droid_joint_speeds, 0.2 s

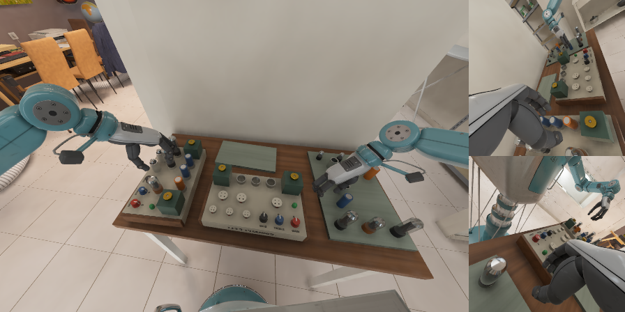R joints 103 79 -114 105 124 -61 -81, 377 -335 108, -1 -1 -100, -4 100 -1, 40, tips 15 20 124, 21 74 125, 4 75 125. L joints 70 53 -53 114 88 -73 -11, 460 175 215, 1 0 -100, -43 90 0, 45, tips 15 -17 124, 21 -77 125, 4 -77 125. Torso joints 315. Base. Head -6 47. Camera 145 -9 551, 68 -7 -73, -11 -99 0

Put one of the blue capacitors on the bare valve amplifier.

[-0.08, 0.12, 0.11, -0.48, 0.15, 0.04, 0.03, 0.58, 0.000, 0.000, 0.000, 0.000, 0.000, 0.000, 0.000, 0.000, 0.000, 0.00, 0.00, 0.00, 0.00, 0.00, 0.00, 0.00, 0.53, 0.000, 0.000, 0.000, 0.000, 0.000, 0.000, 0.000, 0.000, 0.000, 0.000, 0.000, 0.000, 0.00, 0.00, 0.00]
